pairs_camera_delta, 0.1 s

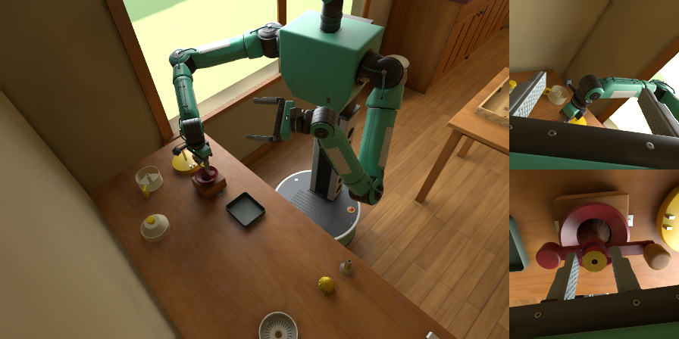R -221 -22 1328, 7 65 76, -73 -48 48, 38. L -2 -155 935, -95 -11 29, 18 -95 25, 110. Base. Camera 1126, -8 -65 -76

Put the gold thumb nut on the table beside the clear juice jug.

R: position x=+0 y=+0 z=+0 rotation rx=+2.3 ry=+17.6 rz=+21.0 | L: position x=+0 y=+0 z=+0 rotation rx=+0.0 ry=-0.1 rz=+0.1 | base forward=+0 left=+0 turn_left=+0.0
